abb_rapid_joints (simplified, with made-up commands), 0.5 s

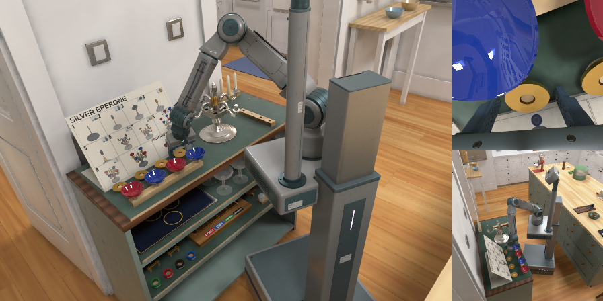R joints -32 49 38 113 -84 43 120, 367 424 32, 37 6 -93, -17 99 0, 72. Torso joints 548. Base. Camera -857 610 839, 79 -25 -55, -34 -94 -7
MoveAbsJ [-31.6,48.9,38.0,112.7,-84.0,43.2,119.5], v10, fine, tool0;
g_MoveTo 72.5;
Set_torso [547.9];
Set_base [0.0,0.0,0.0];

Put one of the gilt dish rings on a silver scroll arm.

MoveAbsJ [-31.7,48.9,38.0,112.6,-83.9,43.3,119.5], v10, fine, tool0;
g_MoveTo 43.0;
